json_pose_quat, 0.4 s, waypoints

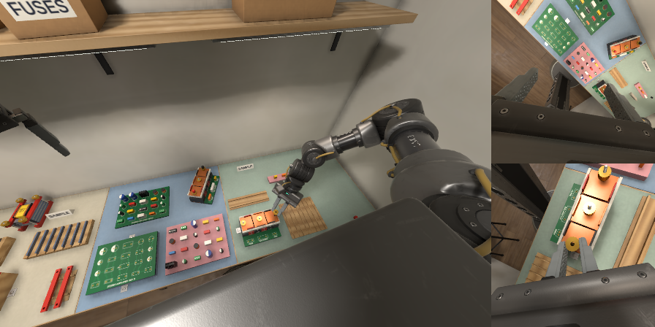R 330 -245 119, -26 48 -83, 88 48 0, 21. L 420 290 559, 0 0 -100, 50 -87 0, 110. Base. Head -20 52. Camera 121 -26 794, 58 -21 -79, -34 -94 0
{"right": {"position": [0.330, -0.245, 0.119], "rotation": [0.247, -0.488, -0.824, -0.148], "gripper": 0.021}, "left": {"position": [0.420, 0.290, 0.559], "rotation": [0.000, 0.966, 0.258, -0.001], "gripper": 0.110}, "base": [0.000, 0.000, 0.000], "head": [-0.350, 0.908]}

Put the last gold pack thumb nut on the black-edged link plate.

{"right": {"position": [0.330, -0.245, 0.100], "rotation": [0.246, -0.488, -0.824, -0.148], "gripper": 0.000}, "left": {"position": [0.420, 0.290, 0.558]}}
